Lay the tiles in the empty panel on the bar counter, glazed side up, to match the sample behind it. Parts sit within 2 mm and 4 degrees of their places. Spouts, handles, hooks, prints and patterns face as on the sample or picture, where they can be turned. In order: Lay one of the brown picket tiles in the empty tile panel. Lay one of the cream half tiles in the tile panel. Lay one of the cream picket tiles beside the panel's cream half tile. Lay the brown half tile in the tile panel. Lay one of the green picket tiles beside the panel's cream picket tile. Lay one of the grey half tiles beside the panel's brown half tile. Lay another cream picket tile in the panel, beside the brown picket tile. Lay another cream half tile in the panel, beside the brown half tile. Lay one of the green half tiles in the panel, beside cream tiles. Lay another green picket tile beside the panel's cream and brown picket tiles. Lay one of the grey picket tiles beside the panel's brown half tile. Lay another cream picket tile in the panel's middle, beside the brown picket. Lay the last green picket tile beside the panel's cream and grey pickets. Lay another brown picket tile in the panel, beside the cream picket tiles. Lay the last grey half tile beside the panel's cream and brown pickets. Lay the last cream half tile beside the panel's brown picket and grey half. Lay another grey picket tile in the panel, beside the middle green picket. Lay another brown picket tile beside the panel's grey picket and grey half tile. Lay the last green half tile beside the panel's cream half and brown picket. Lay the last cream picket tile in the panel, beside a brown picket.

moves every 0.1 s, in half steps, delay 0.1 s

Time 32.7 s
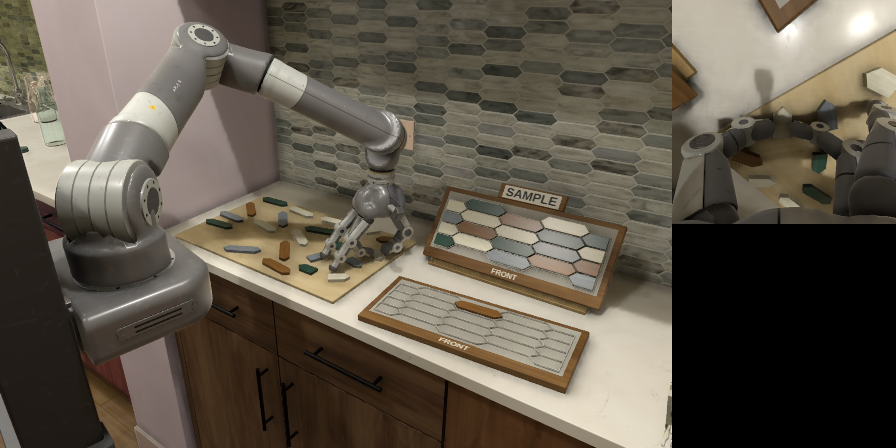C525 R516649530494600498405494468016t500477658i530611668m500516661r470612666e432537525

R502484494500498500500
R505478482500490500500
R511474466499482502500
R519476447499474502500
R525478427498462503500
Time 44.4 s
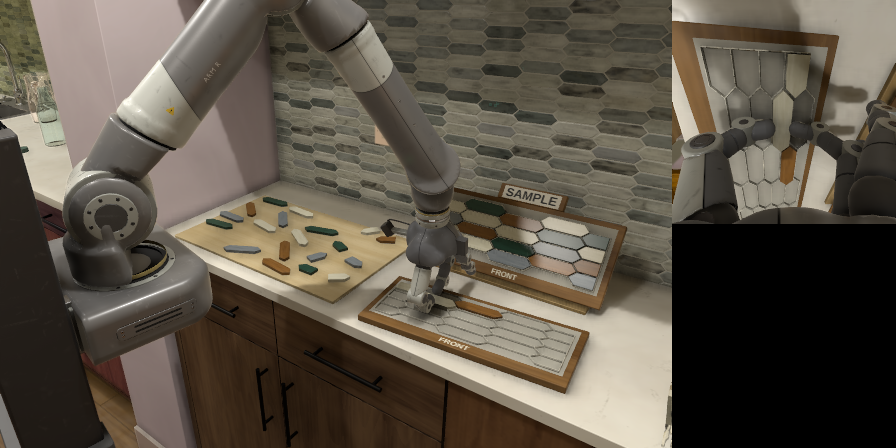C525 R541648481507599510555488582016t500477658i530611667m500517660r470613666e476502459

Rt500496500m500504500r500497502
Rt500490500i500506496m500512500r500504497
Rt500494500i500510493r500510493
Ri500510492r500512491
Ri500507494r500509493
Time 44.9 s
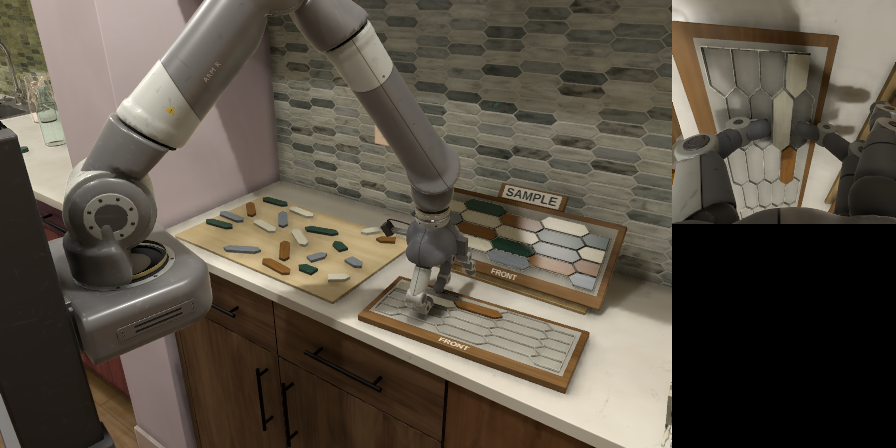C525 R541648481507599510555488582033t500470658i530617664m500526660r470615665e476502459

Ri500504496r500505496
Ri500503497
Ri500505496r500502498
hold
R500498500
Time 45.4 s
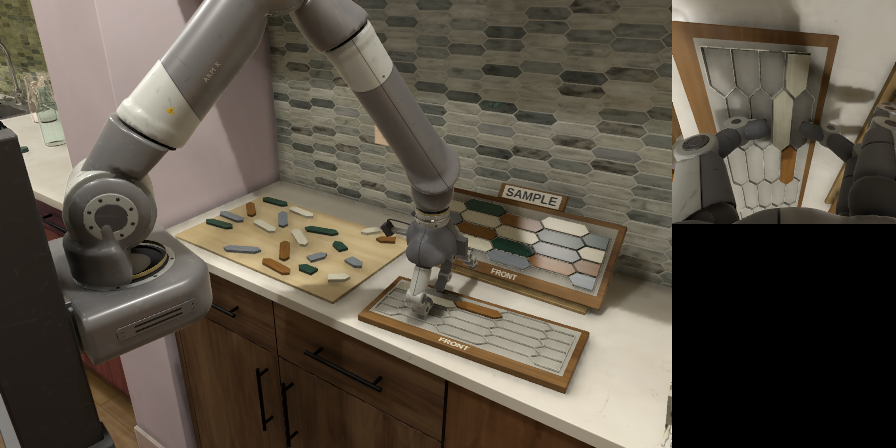C525 R541648481507599510555488582037t500469658i530620662m500529660r470624658e476502459

R500494500i500504496
R496488502500498500500
R487482508500494500500i500503497
R470476526500484500500i500504496
R453476545497474501500
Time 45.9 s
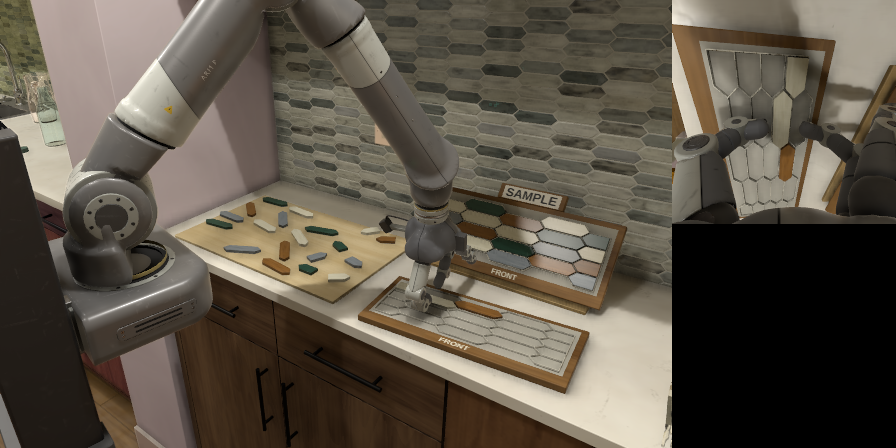C525 R540645481506599510554488584037t500469658i530622660m500529660r470625657e474500458

R440482568496468502500
R435490589496468502500
R445496603496472502500e471500553
R457498613496476502500
R474500620496482502500
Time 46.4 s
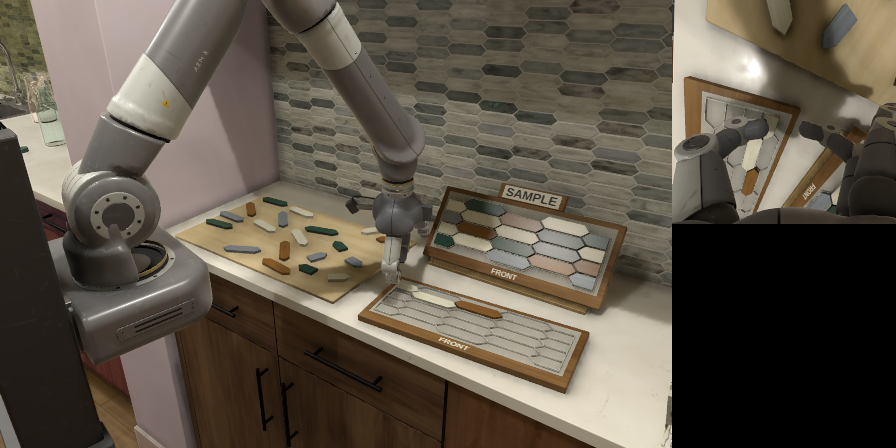C525 R524641502503600509529491595037t500469658i530622660m500529660r470625657e466497467

R489500623497486501500
R501500621497492501500
R507502618499494502500
R513512603500496500500
R515522582
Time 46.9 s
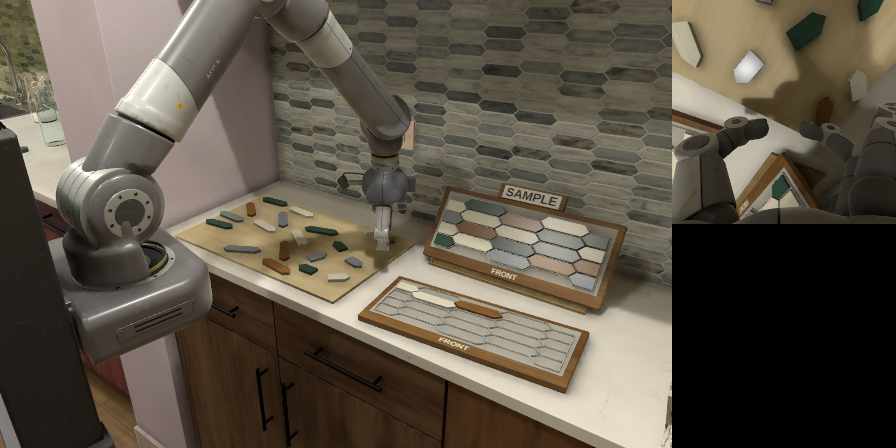C525 R522641536500600505517495598037t500469658i530622660m500529660r470625657e465506484

R511522556
R506516533
R505510513
R502506501
hold
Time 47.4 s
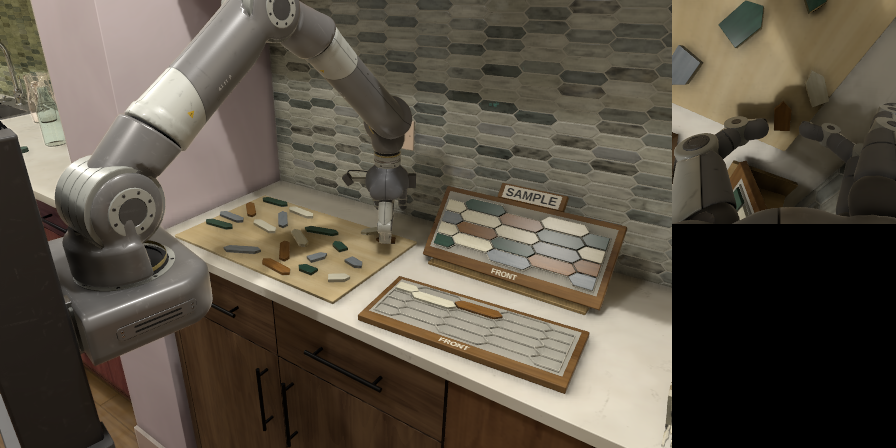C525 R524646550501600505517495599037t500469658i530622660m500529660r470625657e468515493

hold
hold
hold
R500510500t500505500i500503497m500495500
R500518500498502499500
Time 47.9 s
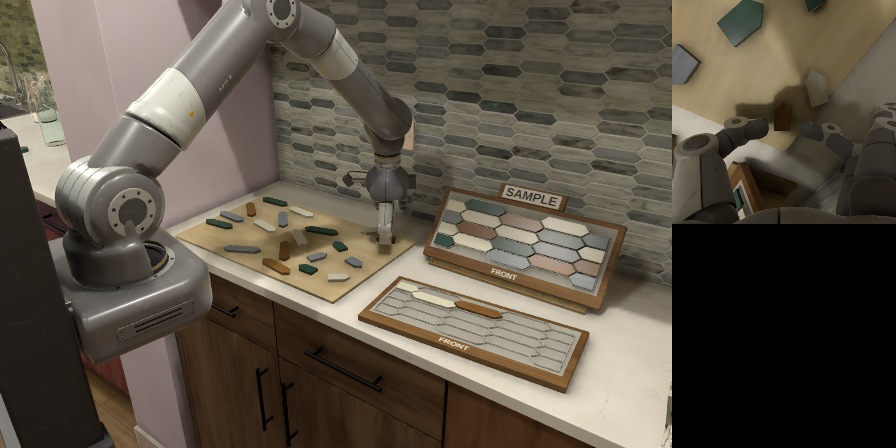C525 R524646550501600506516494598037t500469658i530622660m500529660r470625657e468515493

R503518499t500505500m500495500
R500510500m500495500
R500504500t500503500m500495500
Rm500495500
Rt500503500m500495500
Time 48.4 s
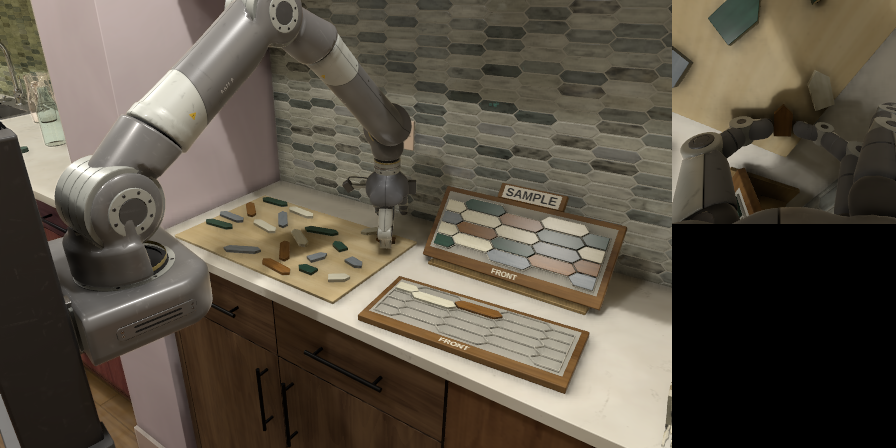C525 R524650550501600505517495598023t500475658i530621660m500521660r470625657e468517494

Rt500504500m500495500
Rt500504500m500495500
Rt500505499m500495500
Rt500501498i500503497m500497498r500499501
Ri500500499r500495505
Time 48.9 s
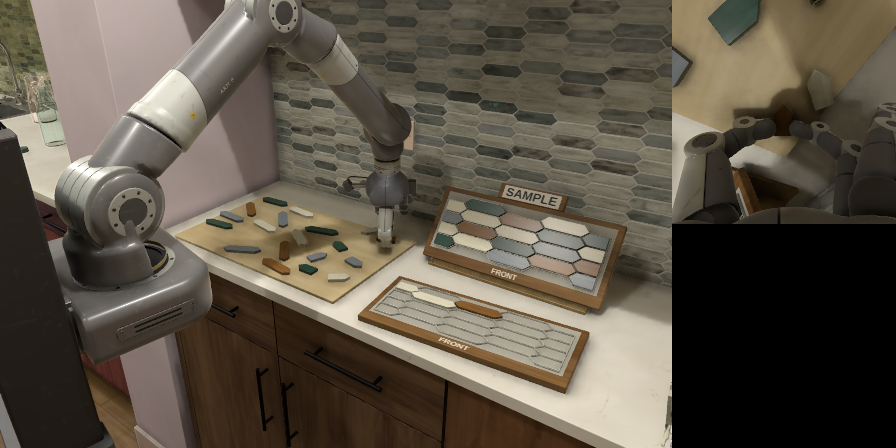C525 R524649550501600505517495598016t500478659i530621660m500517661r470625657e468517494

R500500500i500499501m500496497r500493506
R498494499i500499501m500497498
R498486496
R495480489i500499500
R489476473502502501500
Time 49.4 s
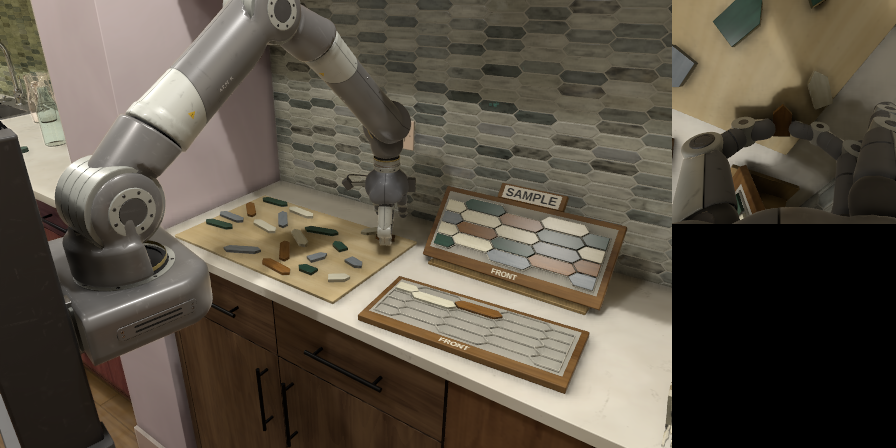C525 R524647549501600505517495598016t500477658i530618663m500516660r470614666e468516494

R481474453502504501500
R473476429500506500500i500495504r500503498
R471480411500508500500
R479486395500508500500
R492492383502510501500
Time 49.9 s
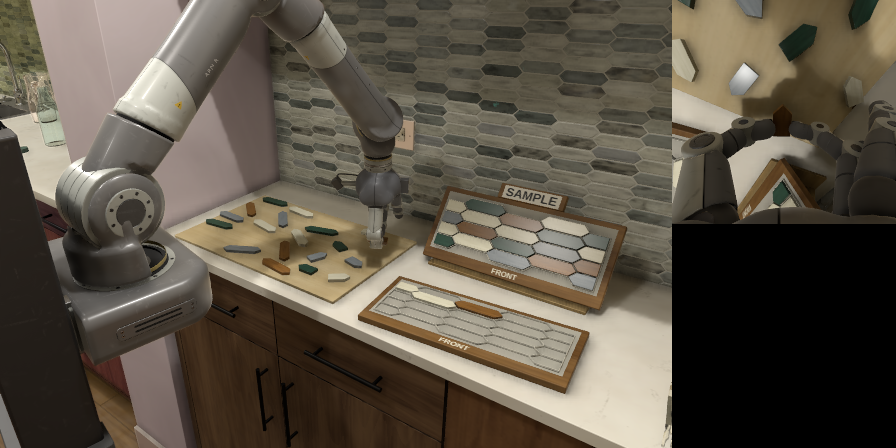C525 R518641531502600506523493597016t500477658i530613667m500516660r470616664e463504483

R509496383501512503500i500501499
R525498384499512502500
R544500392500510500500
R558502399500510500500i500499501
R572502404500512500500
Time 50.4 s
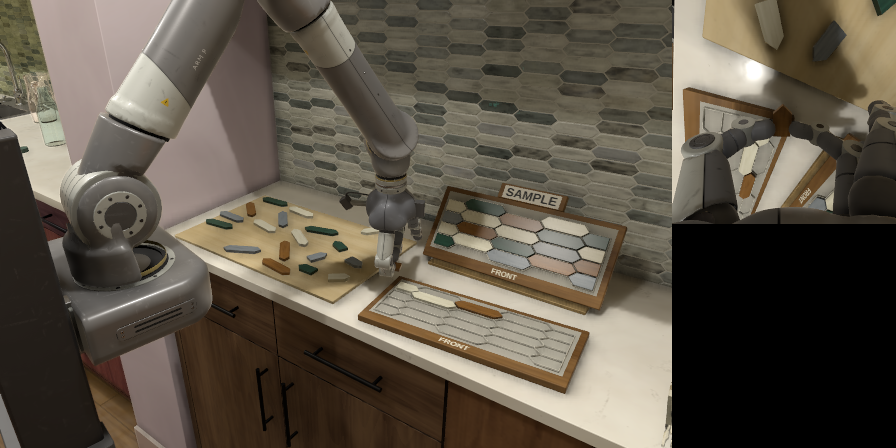C525 R524641499503600507532492594016t500477658i530613666m500516660r470617664e465496467

R579500411500512500500e538514465
R585500417501512498500i500501499e540520469
R590500421501510498500e543524469
R591500422501510498500e546530468
R592500424501510498500i500499500e546532468
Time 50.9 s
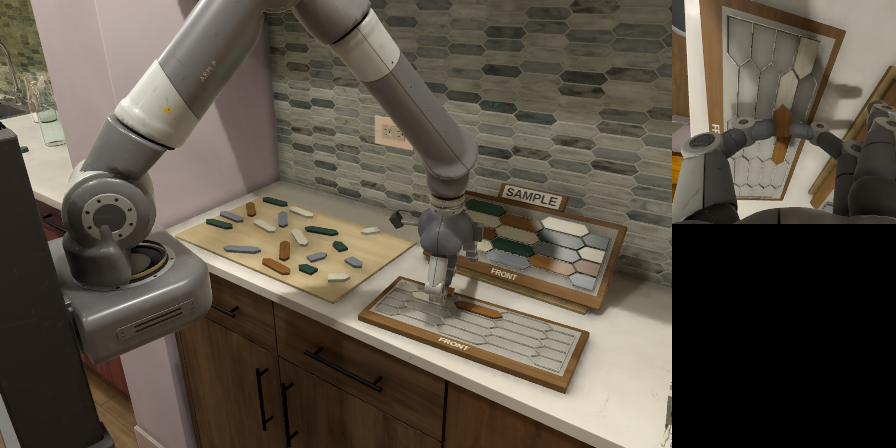C525 R545641478504600508541491591016t500477658i530612667m500516660r470617664e476501457

R591500426501510498500e546536468
R590500423501512498500i500498501m500497498e545540465
R588500419501512498500e543542464
R582500418502510497500e542542463
R567502425502510497500e533538465
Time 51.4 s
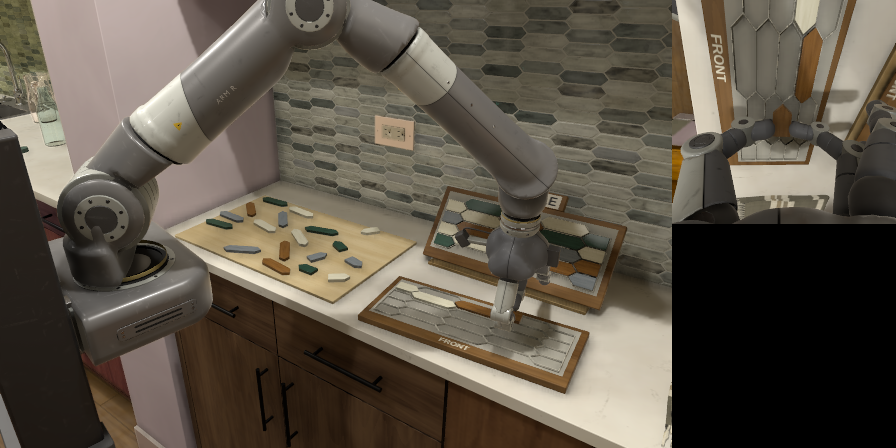C525 R570641456505599509551490586016t500477658i530611667m500516660r470617664e489512447

R552504434501508498500e528534469
R534510453501504498500e520526477
R521514468
R508512484
R501506496
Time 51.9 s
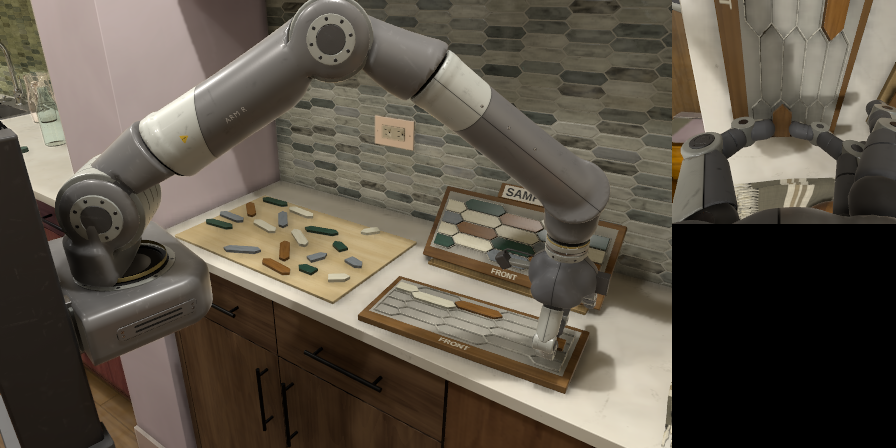C525 R584643439506599510555488582016t500477658i530611667m500516660r470617664e497521439

R498504503
hold
hold
hold
R502506501
R502514501501502498500
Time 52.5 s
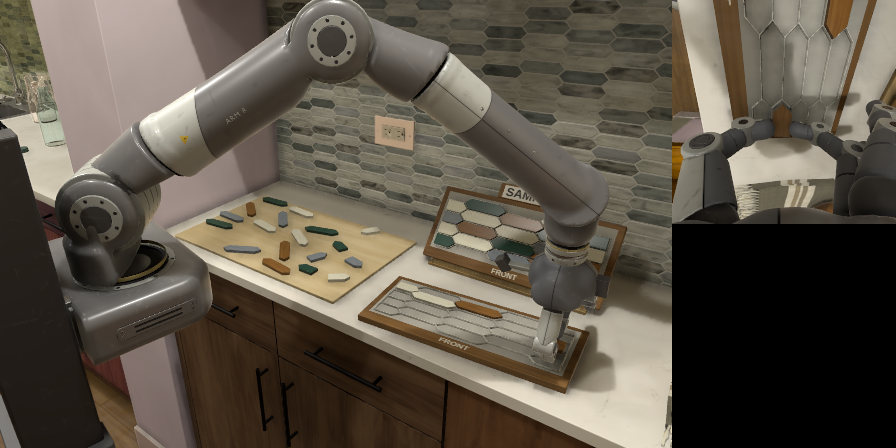C525 R584644439507599510555488582016t500477658i530611667m500516660r470617664e497521439

R502516501
R500510500500500500500
R500506500
R499504502
hold
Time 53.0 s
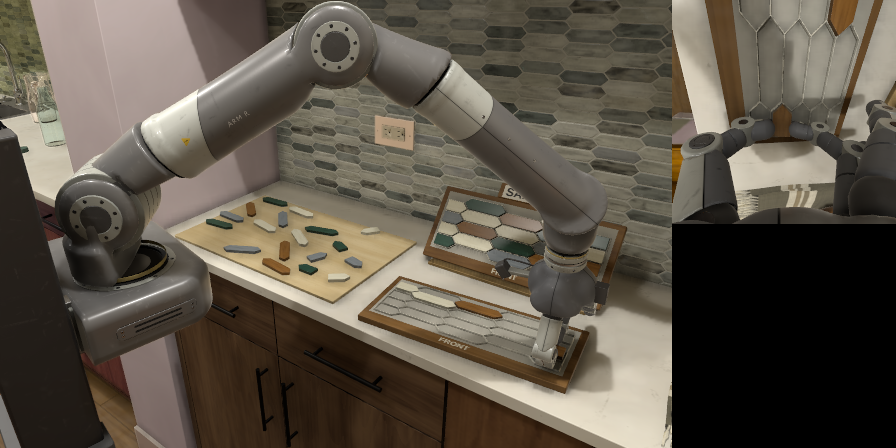C525 R584647440507599510556487582016t500477658i530611667m500516660r470617664e498523439

hold
R500500500t500501500m500498499
Rm500499500
R500498500t500499500m500501500
R499496502t500498500m500503500
R495488504t500496500m500504500
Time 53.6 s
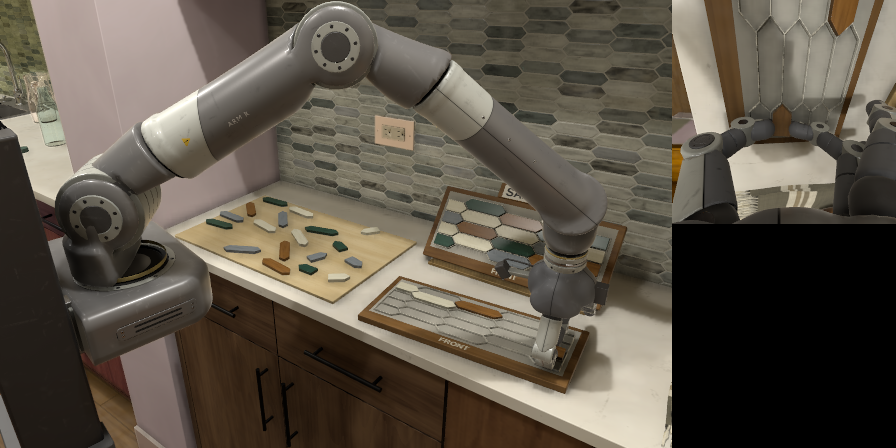C525 R584647440507599510556488582017t500476658i530611667m500516660r470617664e498523439

R491480510t500495500m500505500
R475476529500498500500t500493500i500507495m500510500r500504497
R455476552t500495500i500510493r500506495
R438480571497496501500t500497500i500511492r500506495
R422486583i500507494
